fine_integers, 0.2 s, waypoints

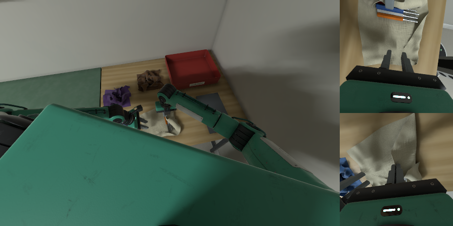R 456 162 65, -3 7 -100, 49 -87 -7, 2. L 363 253 49, 26 -46 -85, -87 -50 0, 28. Base. Head 18 62. Camera 115 23 779, 44 14 -88, 31 -95 0
45607,16229,6510,-29690,-7828,216,164,36311,25297,4877,24040,-13949,6857,2800,0,0,0,3147,10825

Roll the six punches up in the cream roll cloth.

44969,16913,5430,-30992,-8172,-366,85,37899,26546,3562,24125,-13825,7035,2800,-1,0,0,3126,10825
